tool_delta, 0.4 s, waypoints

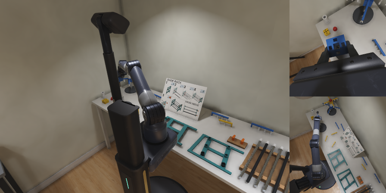R -307 639 1560, -34 79 51, 83 0 55, 53. Base. Camera 960, -5 48 88, 100 10 0

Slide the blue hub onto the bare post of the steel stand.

R486500517500500500490 B500500500
